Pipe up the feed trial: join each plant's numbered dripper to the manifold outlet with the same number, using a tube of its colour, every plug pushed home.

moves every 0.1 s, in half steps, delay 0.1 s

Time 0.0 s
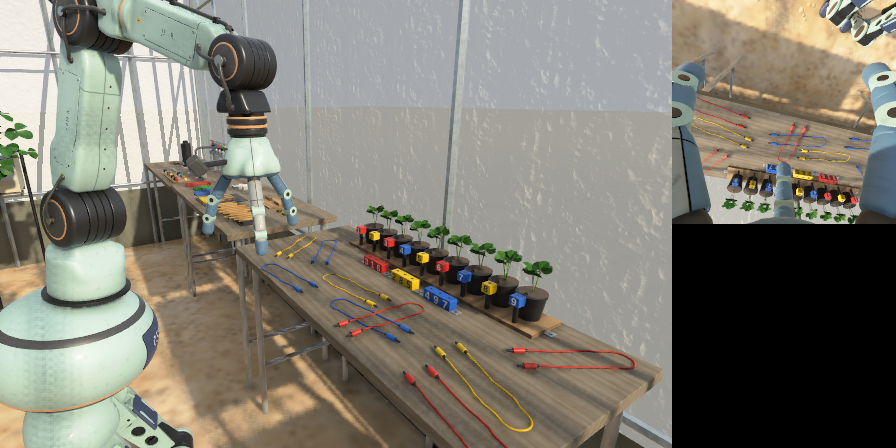C517 R470549406500600500470500595142t500418647i571541647m429541647e397465448

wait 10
R500504500
R498512500e500512500
R498524500e500526502
R498532498e500540502
R498536498500500500500e500546502
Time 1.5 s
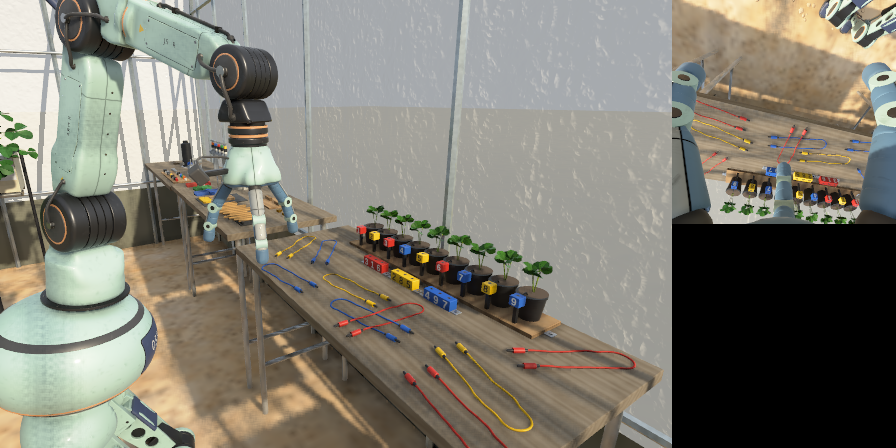C517 R469553406500600500470500595142t500418647i571541647m429541647e397468448

R500546500e500548502
R502552502e502546502
R502546502e502544502
R500538500e500540502
R500534500e500540502
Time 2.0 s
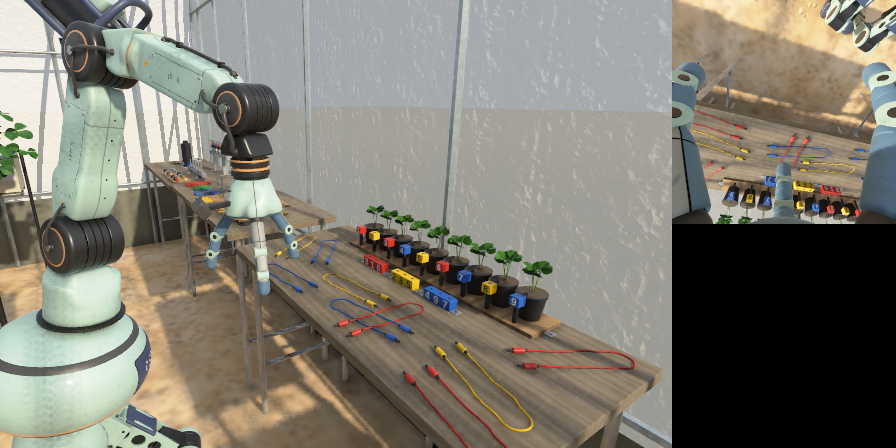C517 R469566406500600500470500595142t500418647i571541647m429541647e397481448

R500536500e500540502
R500540500e500540502
R502544500e502540502
R502542500e502540502
R500540500e502538502
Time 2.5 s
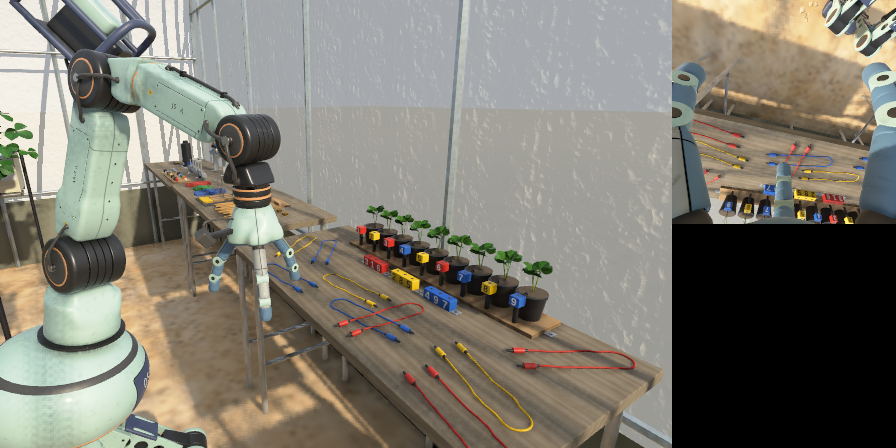C517 R470577406500600500470500595142t500418647i571541647m429541647e397492449

R500540500e502538504
R502540500e502540504
R502542500e502542504
R500540500e503542506
R500542500e503542506
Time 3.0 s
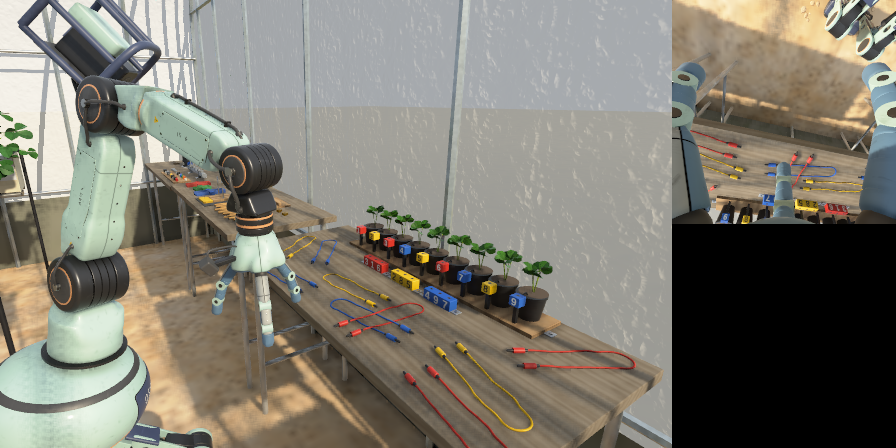C517 R470588406500600500470500595142t500418647i571541647m429541647e398503449

R500542500e505544508
R500540500e503544508
R500540500e503544510
R500540500e505544510
R500536500e503544510
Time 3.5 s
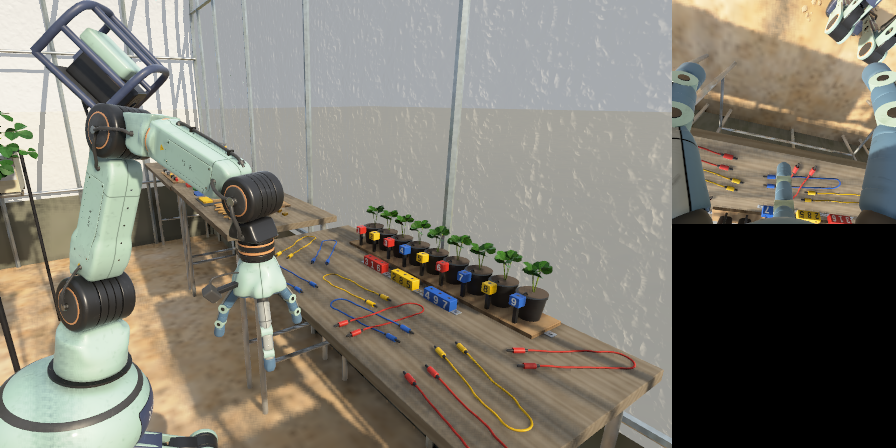C517 R470599406500600500470500595142t500418647i571541647m429541647e399515451

R500524500e501540512
R498512500e499524508
hold
hold
hold
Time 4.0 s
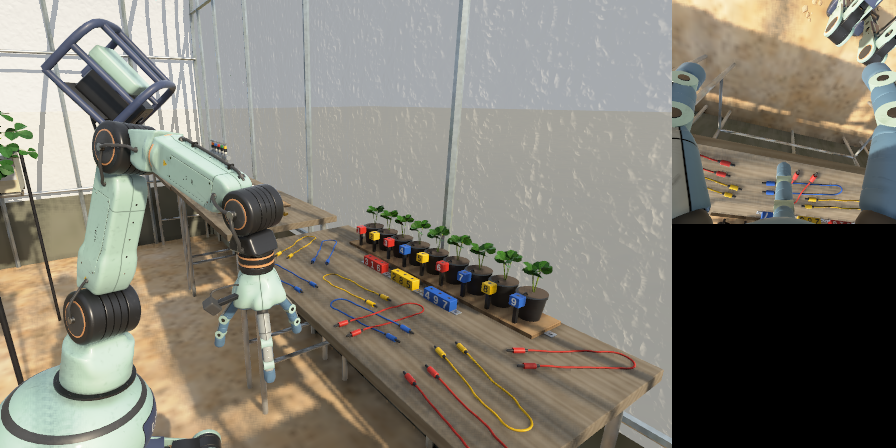C517 R469603406500600500470500595142t500418647i571541647m429541647e399523454

hold
hold
R525516506t500508500i493496500m507496500
R549532514t500512500i490494500m510494500
R560538517t500511500i490494500m510494500
R556536515t500509499i491495499m509495499
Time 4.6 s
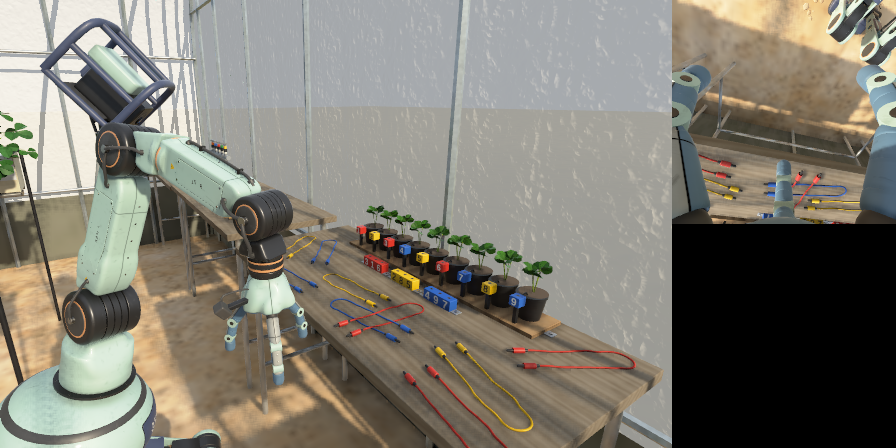C517 R475607407500600500470500595134t500425647i565537647m435537647e403524452

R533522509500500498500t500506500i491495500m509495500
R510508503t500505500i490495500m510495500
R500500500t500505500i490494500m510494500
Rt500507500i490494500m510494500
Rt500508500i490494500m510494500
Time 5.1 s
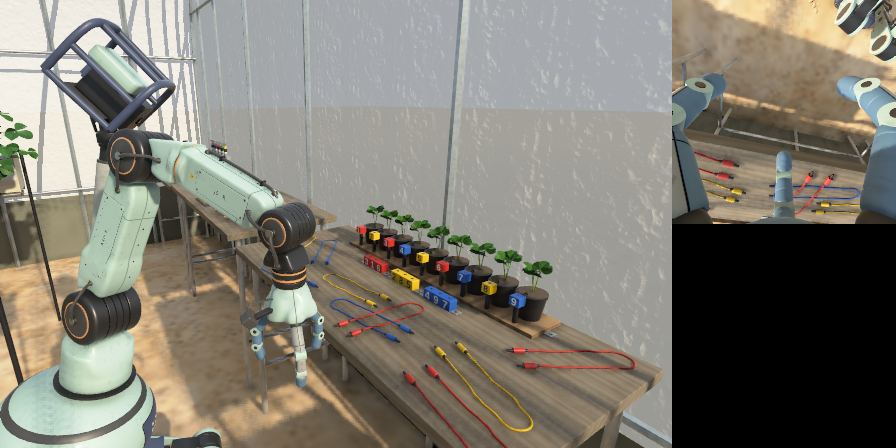C517 R482612409500600500470500595105t500436647i551529647m449529647e409526449

Rt500508500i490494499m510494499
Rt500508500i490494495m510494495
Rt500508500i490494491m510494491
Rt500509500i488493487m512493487 B504503504
Rt500511496i490494490m510494490 B512509514
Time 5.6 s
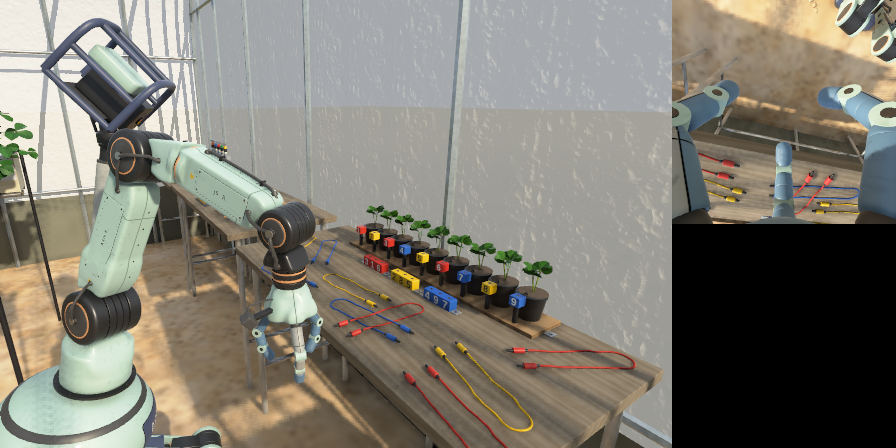C517 R482612409500600500470500595072t500448647i535520643m465520643e409526449

Rt500512492i490495494m510495494 B523518527
Rt500512489i491495498m509495498 B532526537
Rt500512489i495497499m505497499 B537530543
Rt500510493i496497500m504497500 B540532546
Rt500508497i496497500m504497500 B538531545
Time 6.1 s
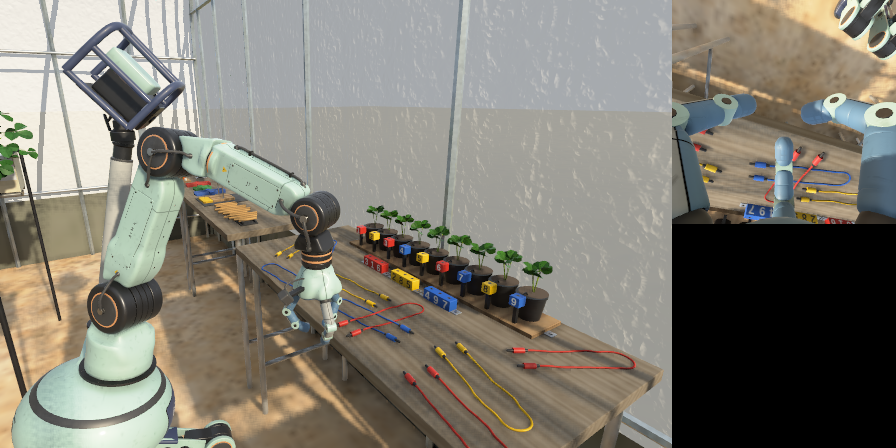C517 R495612434501600500460500592039t500466636i521512633m479512633e418526467

Rt500506499i496498500m504498500 B533526539
Rt500505500 B524519529
Rt500505500 B514511517
Rt500503499i498499499m502499499
Rt500508496i491495494m509495494
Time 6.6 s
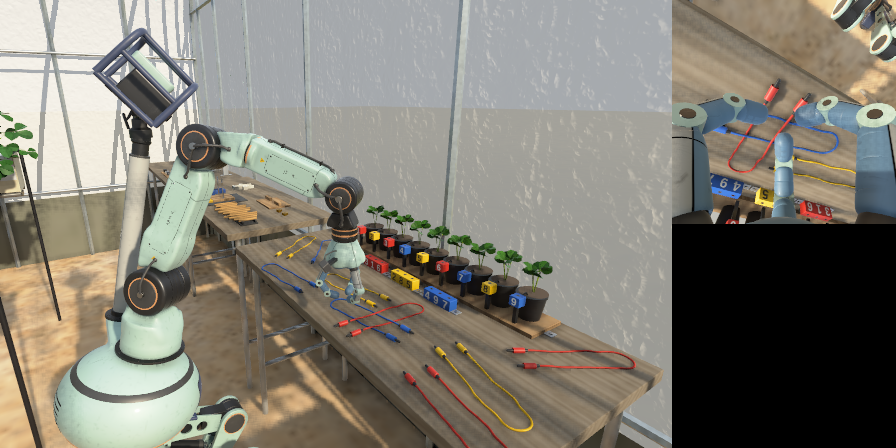C517 R508612468500600499448501586025t500477633i517510632m483510632e427526489

Rt500501499i499499499m501499499
Rt500506497i492495495m508495495
Rt500499502i505503503m495503503
hold
hold
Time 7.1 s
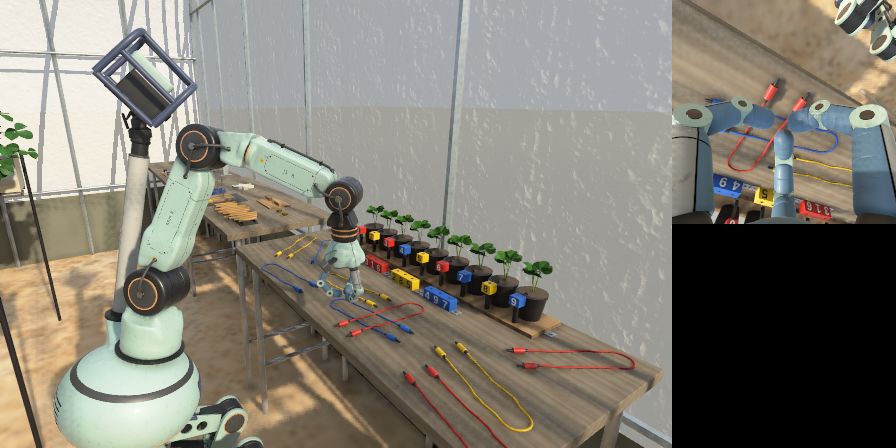C517 R507612467501600500448500586012t500483630i511506629m489506629e427526489

R508512503497488508500
R517524509492476519500
R527536512488464529500
R531542515485456533500
R531544515485454535500
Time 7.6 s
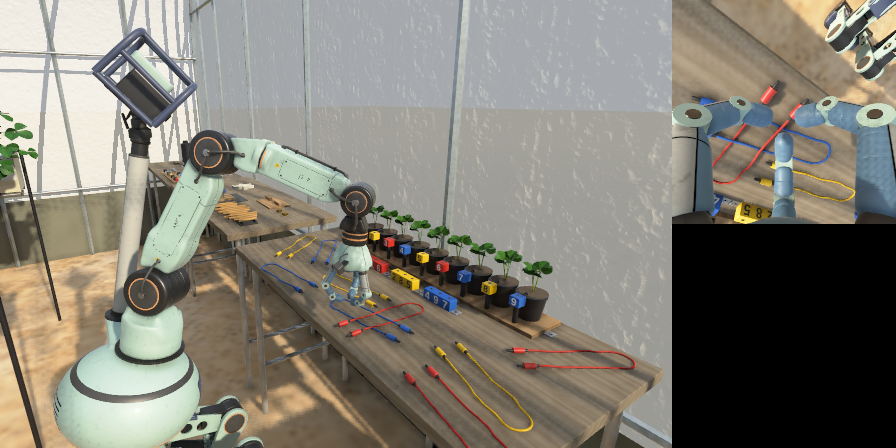C517 R510616468488599494435497576022t500481632i517510632m483510632e436531488

R530546518485454535500
R532546517485454535500
R529544516483454536500
R525538514486462529500
R519530510490472521500
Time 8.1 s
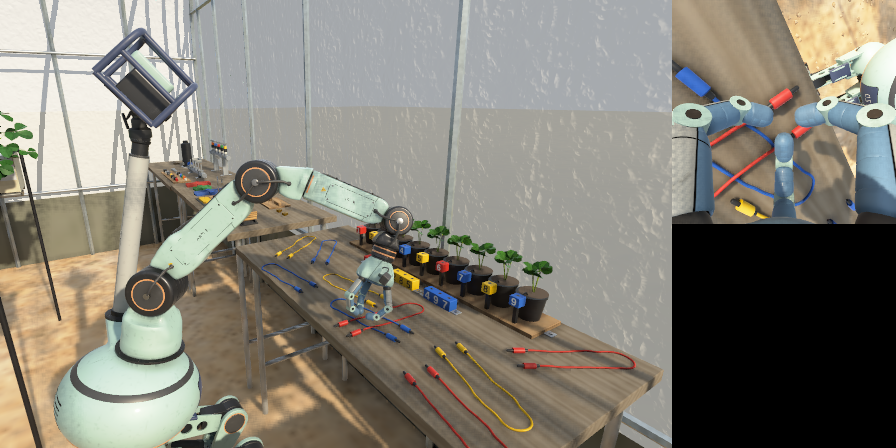C517 R518628472463588469412479543023t500481632i517510632m483510632e458548492

R508516505495484512500
R502506502498494504500
hold
hold
R500502498
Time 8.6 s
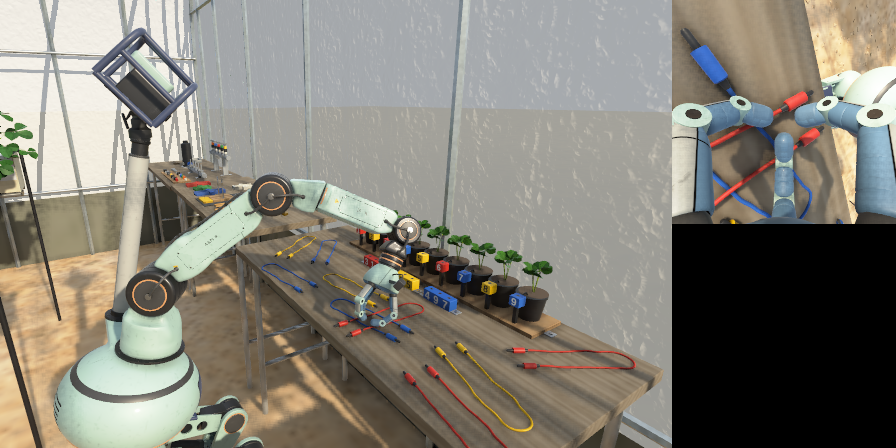C517 R521632473459582459410471532023t500481632i517510632m483510632e464555494

R495504494
R493506493
R494506495
R495506494500498500500
R495506492
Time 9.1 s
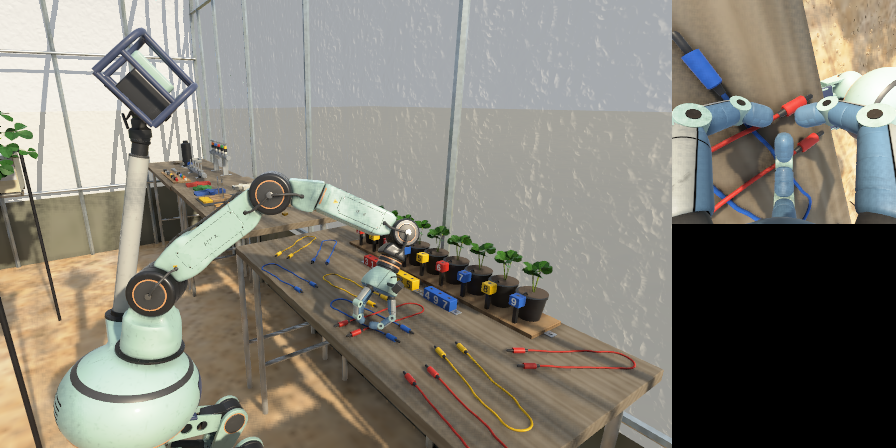C517 R519633471459582459410471532023t500481632i517510632m483510632e463554494

R493506493
R493508493
R495508492
R495506492
R495506494
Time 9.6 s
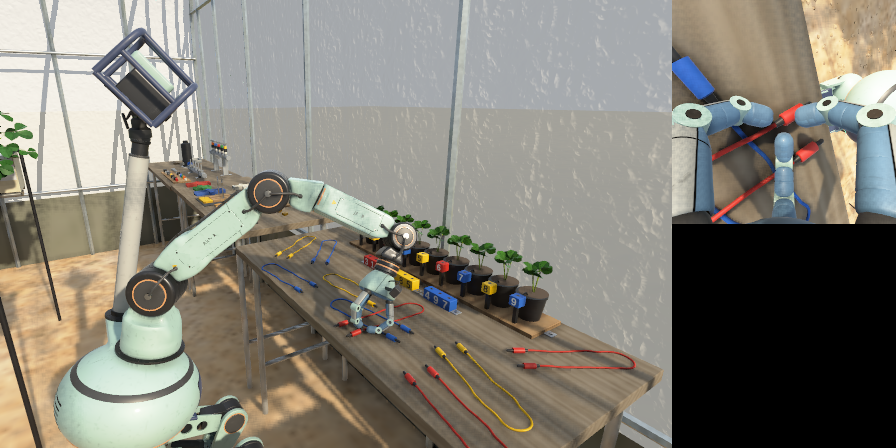C517 R518635469460582459410471532023t500481632i517510632m483510632e462553494

R498508498
R500508500
R500510500
R500510500
R500500500
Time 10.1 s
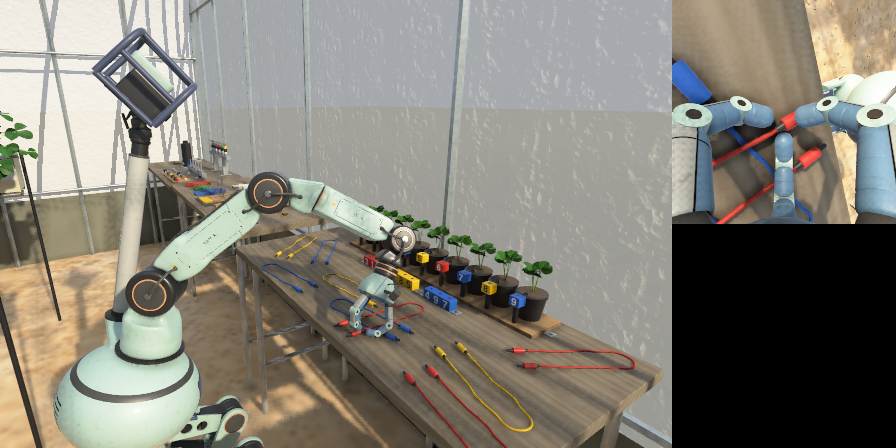C517 R518637469460582459409472532022t500481632i517510632m483510632e462553493

hold
Rt500500501
Rt500500501
hold
hold
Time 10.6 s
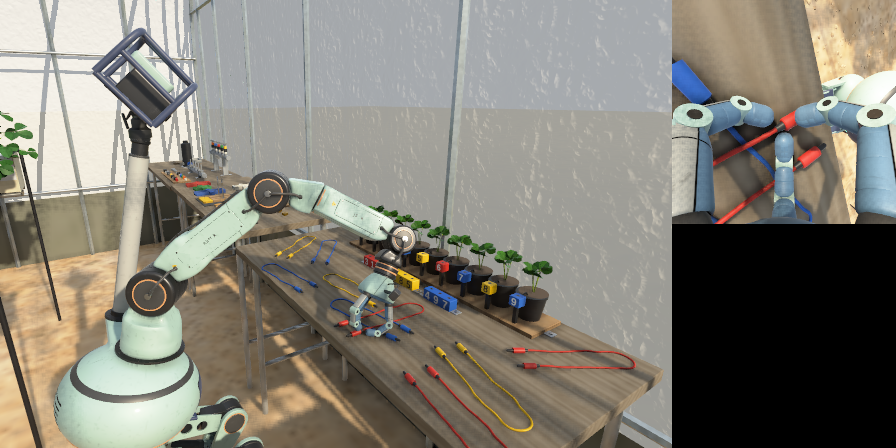C517 R518637469460582459409472532022t500481633i517510632m483510632e462553493

Rt500505500i496498501m504498501
hold
R500504500t500505499i496498500m504497500
R500504500500498500500t500504500i495497500m505497500
Rt500504500i495497500m505497500
